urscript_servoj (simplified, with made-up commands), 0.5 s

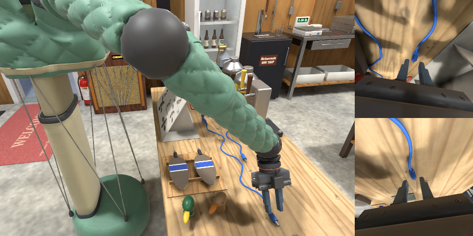R joints 77 59 -123 82 -124 61 -49, 719 -680 46, 4 -50 -87, 100 8 0, 30. L joints 65 10 -104 82 -109 94 -2, 648 -62 47, -17 40 -90, -98 -19 10, 25. Torso joints 943. Base. Camera 363 -1093 664, 10 85 -51, 99 -13 -2
right: servoj([1.3440, 1.0343, -2.1391, 1.4310, -2.1673, 1.0688, -0.8614])
right: rq_move(185)
left: servoj([1.1281, 0.1827, -1.8218, 1.4286, -1.8961, 1.6431, -0.0313])
left: rq_move(197)
set_torso([0.943])
set_base([0.000, 0.000, 0.0000])

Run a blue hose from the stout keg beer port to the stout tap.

right: servoj([1.3003, 1.0063, -2.1373, 1.3821, -2.1758, 1.0255, -0.8612])
left: servoj([1.1004, 0.1796, -1.8342, 1.4020, -1.9222, 1.5983, -0.0368])
set_base([0.000, 0.000, 0.0001])
